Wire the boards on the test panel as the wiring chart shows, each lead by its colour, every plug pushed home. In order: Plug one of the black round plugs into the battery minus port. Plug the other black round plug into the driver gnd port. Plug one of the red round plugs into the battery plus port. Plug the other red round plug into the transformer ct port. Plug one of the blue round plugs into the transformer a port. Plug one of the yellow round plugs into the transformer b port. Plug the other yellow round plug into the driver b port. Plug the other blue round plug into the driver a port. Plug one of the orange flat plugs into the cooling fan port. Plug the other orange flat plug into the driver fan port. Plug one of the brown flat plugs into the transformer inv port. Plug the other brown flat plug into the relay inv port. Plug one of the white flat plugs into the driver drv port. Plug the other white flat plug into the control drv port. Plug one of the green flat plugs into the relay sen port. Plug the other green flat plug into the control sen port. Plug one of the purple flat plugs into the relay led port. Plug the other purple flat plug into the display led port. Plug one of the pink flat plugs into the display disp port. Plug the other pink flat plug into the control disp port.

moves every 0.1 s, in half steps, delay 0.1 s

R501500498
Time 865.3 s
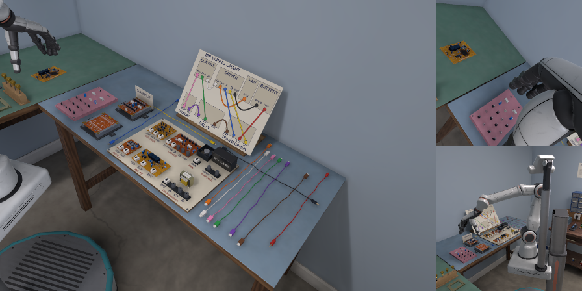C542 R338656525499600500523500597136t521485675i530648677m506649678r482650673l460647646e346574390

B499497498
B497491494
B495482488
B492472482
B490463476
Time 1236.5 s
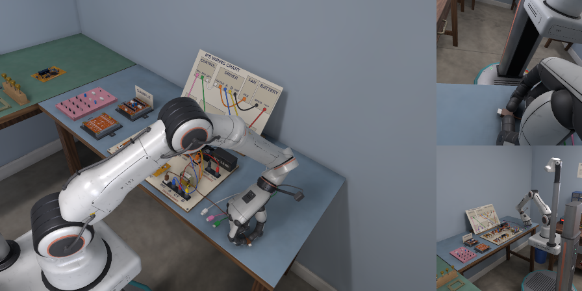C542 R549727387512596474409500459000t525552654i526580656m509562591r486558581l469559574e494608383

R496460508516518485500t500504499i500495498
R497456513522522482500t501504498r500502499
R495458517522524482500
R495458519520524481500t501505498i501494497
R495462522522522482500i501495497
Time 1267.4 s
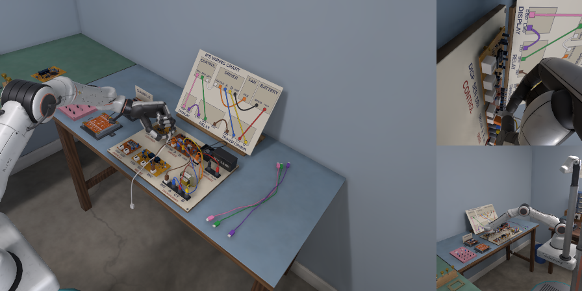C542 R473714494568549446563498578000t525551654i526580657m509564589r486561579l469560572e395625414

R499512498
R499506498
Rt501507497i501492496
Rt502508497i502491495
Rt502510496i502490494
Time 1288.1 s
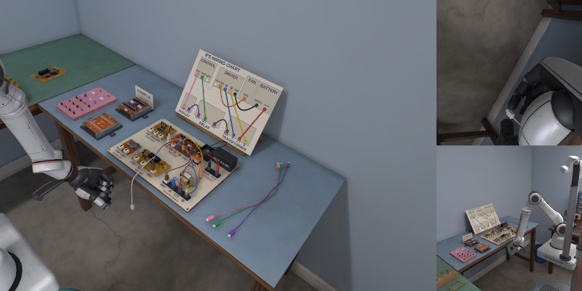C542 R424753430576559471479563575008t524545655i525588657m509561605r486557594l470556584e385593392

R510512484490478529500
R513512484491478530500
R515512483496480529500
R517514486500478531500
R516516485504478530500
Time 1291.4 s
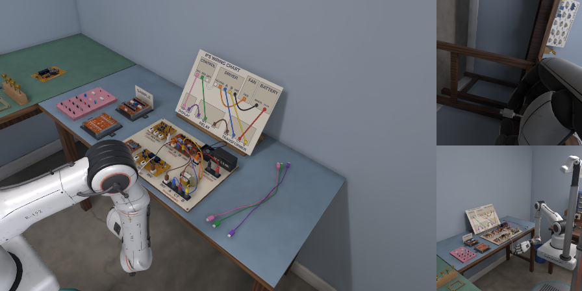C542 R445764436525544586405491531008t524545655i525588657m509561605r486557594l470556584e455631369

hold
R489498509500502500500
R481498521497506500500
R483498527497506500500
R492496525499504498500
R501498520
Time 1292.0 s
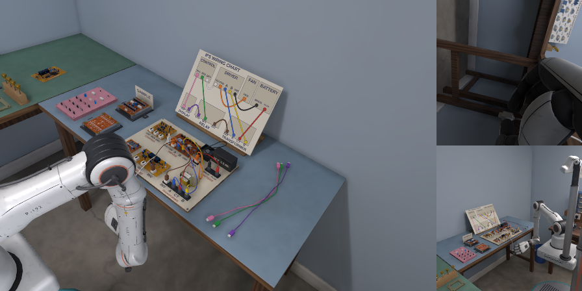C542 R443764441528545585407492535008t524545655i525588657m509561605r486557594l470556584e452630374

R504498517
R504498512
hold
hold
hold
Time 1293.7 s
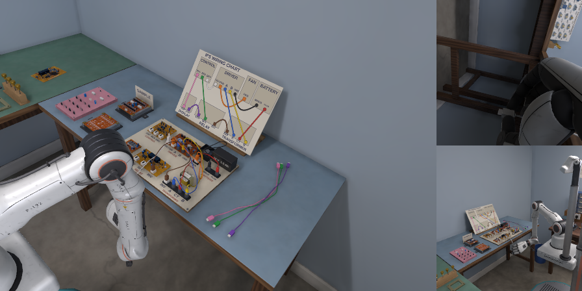C542 R443764444528545585407492535000t524551653i526579655m509561601r486557590l470557581e451630376

Rr500501496l500501497
Rm500500496r500501496l500501497
Rm500500496r500501496l500501497
hold
Rm500501497r499501497l500501497
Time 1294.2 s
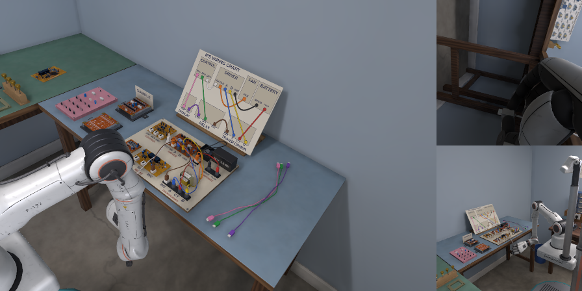C542 R443764444528545585407492535000t525551653i526579656m509561593r486558583l470558575e451630376

hold
Rm500502498r499502498l500501498
hold
R496496495m500502498r500502498
R485486481
R474472465
R471444462498496501500
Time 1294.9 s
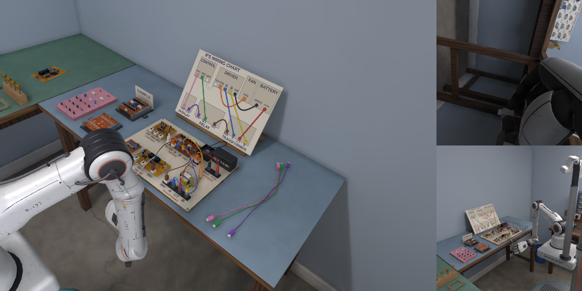C542 R442763443528545585407492535000t525551653i526579656m509564589r486561580l469560572e451629375

R478418469497492503500
R488400482496490501500
R494394492496488501500
R500388500496488501500
R504392505496488501500
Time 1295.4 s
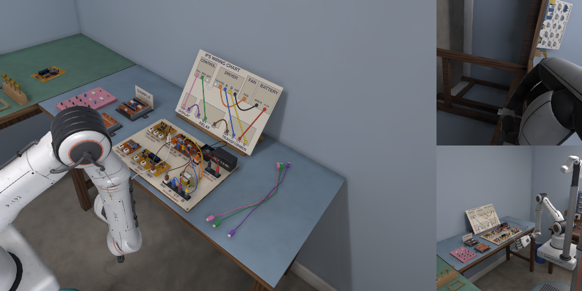C542 R437741436522548585405492529000t525551653i526579656m509564589r486561579l469560572e442607367

R506392508497486503500
R508394509497486503500
R515394516498488501500
R519396523497490500500
R524406532497506503500
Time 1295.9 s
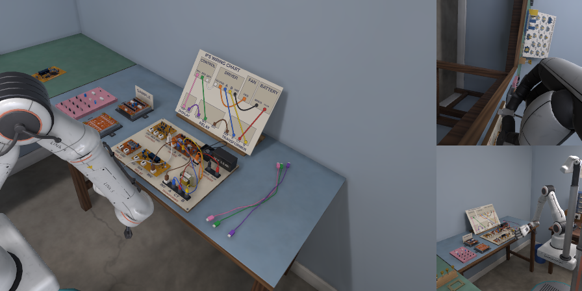C542 R438713438512552585402492519000t525551653i526579656m509564589r486561579l469560572e423586357

R526424538497524503500
R533434543497532503500
R535440546497536503500
R536444551497538503500
R536446553497538503500
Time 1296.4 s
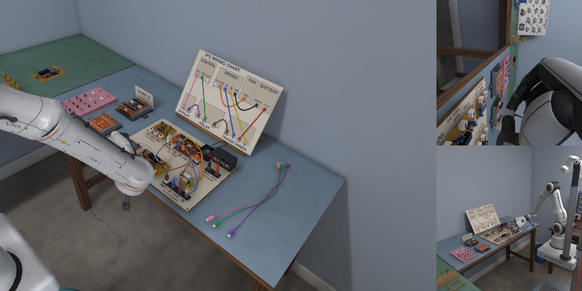C542 R446693448527557578408491538000t525551653i526579656m509564589r486561579l469560572e406577351

R536450556496538501500
R533454556497538500500
R526464551502536499500
R520474540503536497500
R515480534503536495500
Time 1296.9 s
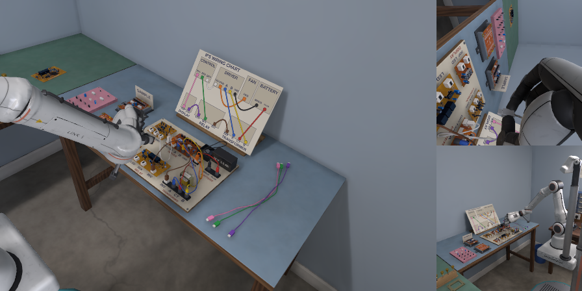C542 R457682462550560562426492567000t525551653i526579656m509564589r486561579l469560572e395574349

R510482531503534495500
R507486528502528496500
R506490523502524496500
R506492521505522496500
R505494519503518497500
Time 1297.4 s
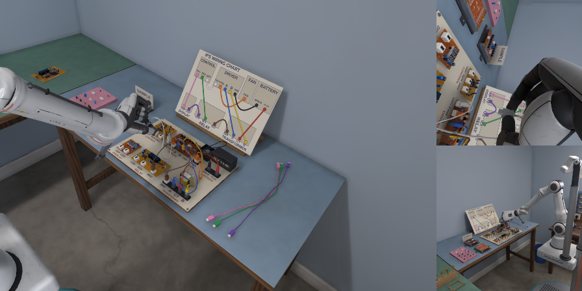C542 R461678470568558545450493586000t525551653i526579656m509564589r486561579l469560572e391574350

R505494516502516496500
R504494515502514496500
R503496513502514499500
R501496514502514499500
R501498514502512499500
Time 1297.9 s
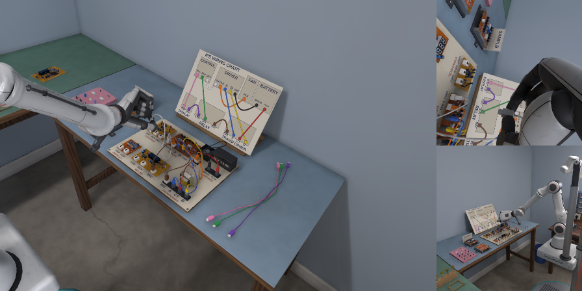C542 R463678474575556535462492592000t525551653i526579656m509564589r486561579l469560572e390574353

R502498512500512497500
R502498512500512497500
R503498513502514499500
R503500513502514499500
R503500513502514499500
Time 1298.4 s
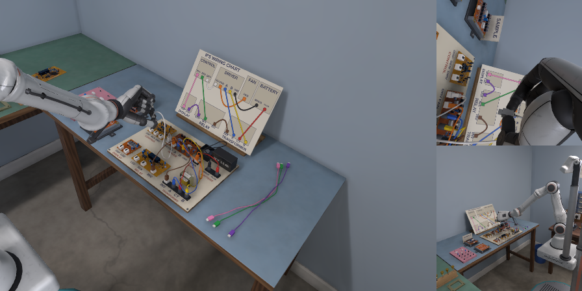C542 R464678478579555526474492596000t525551653i526579656m509564589r486561579l469560572e390575357

R501500514502514496500
R503502513502516496500
R503502516502518499500
R502504519502518499500
R504504520500520497500
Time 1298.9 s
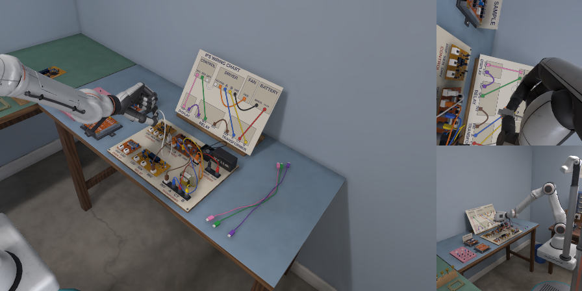C542 R465679482583554513490491599000t525551653i526579656m509564589r486561579l469560572e391578366

R504508520500522497500
R503512523502524496500
R502514524502526496500
R502518527502530496500
R503520529502534496500
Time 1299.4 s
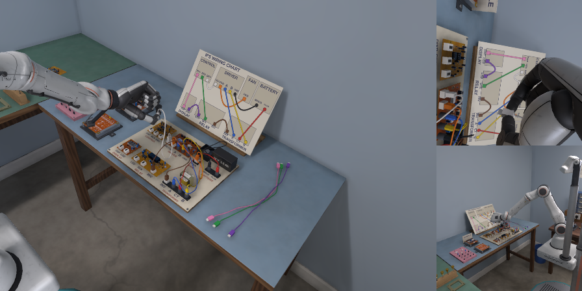C542 R466682487585552497509491599000t525551653i526579656m509564589r486561579l469560572e390583377

R501524530503534495500
R501524530503536495500
R503526529503536495500
R502530527502534496500
R500546531502526496500
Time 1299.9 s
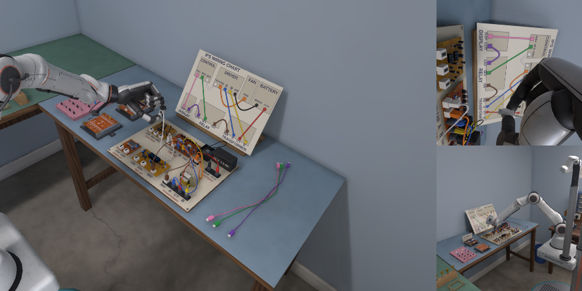C542 R466689494581550470541489591000t525551653i526579656m509564589r486561579l469560572e390598397

R497562534502516496500
R497570525500508497500
R500564513
R500538503
hold
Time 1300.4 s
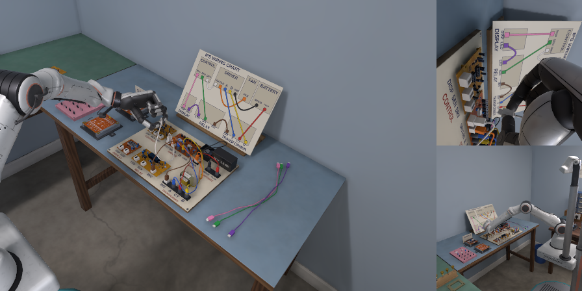C542 R466705501576549457554488583000t525551653i526579656m509564589r486561579l469560572e390618411

hold
hold
hold
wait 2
R502496496
hold
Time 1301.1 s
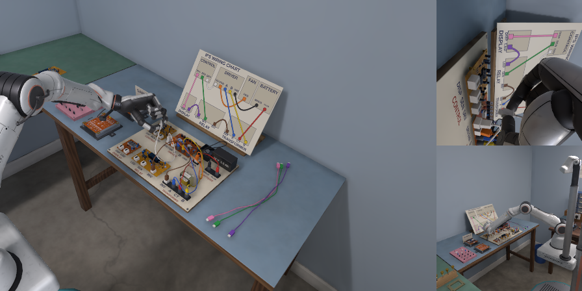C542 R466706501577549458553488584000t525551653i526579656m509564589r486561579l469560572e390618411

hold
hold
R502510499503500510500
R503522497504500520500
R505524496501500520500
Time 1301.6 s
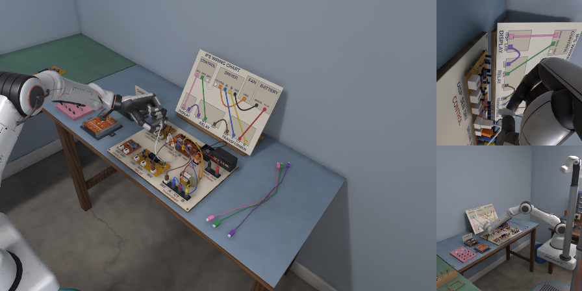C542 R466708501575551459553489584000t525551653i526579656m509564589r486561579l469560572e390618411

R503522497501500514500
R502518499501500507500
R500516497
R499514496501500502500
R499512496
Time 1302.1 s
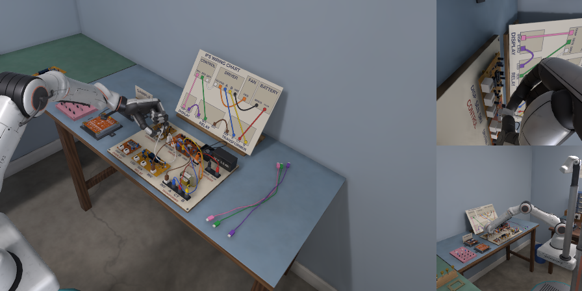C542 R466714501569559459555494584000t525551653i526579656m509564589r486561579l469560572e392619411

R500506497
R500504497
hold
hold
R500500497
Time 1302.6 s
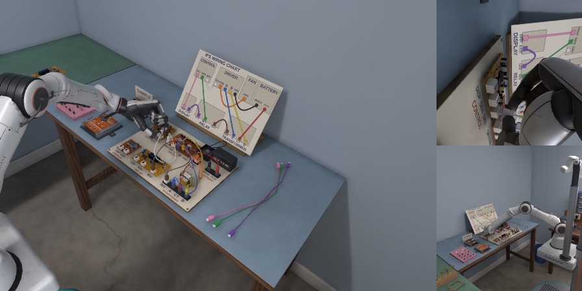C542 R466716501569560459555494584000t524551653i526579656m509564589r486561579l469560572e392619411

R500498497
R501498494
hold
R502500496
R502502496
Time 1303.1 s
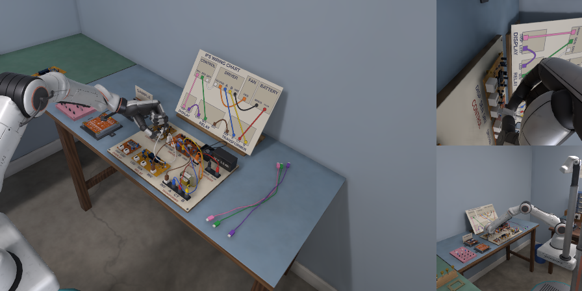C542 R466715501569560459555494584000t525551653i526579656m509564589r486561579l469560572e392619411

hold
R500504497
hold
hold
hold
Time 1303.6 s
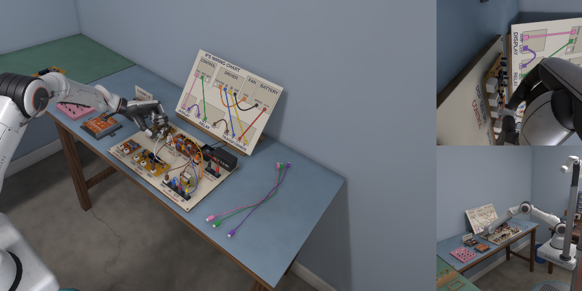C542 R466716501569560459555494584000t524551653i526579656m509564589r486561579l469560572e392619411

R500500497497500497500
R500496497495500494500
R499494498495500491500
R499492498495500491500
R497490500
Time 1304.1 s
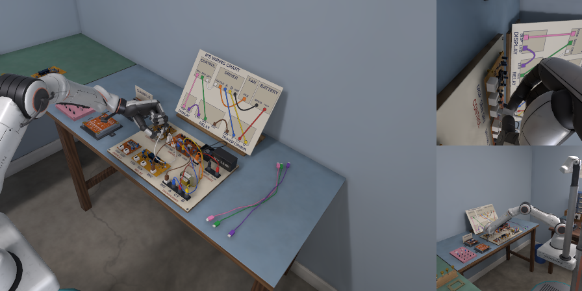C542 R466715501571556458554494584000t525551653i526579656m509564589r486561579l469560572e392620412

R497488500
hold
hold
R500498497
hold
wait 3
